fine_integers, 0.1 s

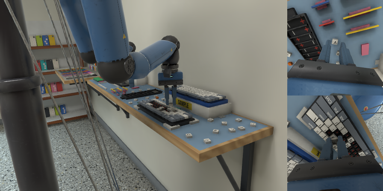R 400 -34 66, 0 0 -100, -87 49 0, 17. L 440 449 48, 0 0 -100, 44 90 0, 27. Base. Camera -61 -722 319, 43 87 -26, 89 -45 -6
39956,-3362,6594,15844,-27110,43,1709,43975,44878,4819,7102,30582,14,2673,0,0,0

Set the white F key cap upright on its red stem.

39282,1216,6565,19259,-24821,-86,1420,43976,44891,4807,7102,30579,5,2673,7,-3,0
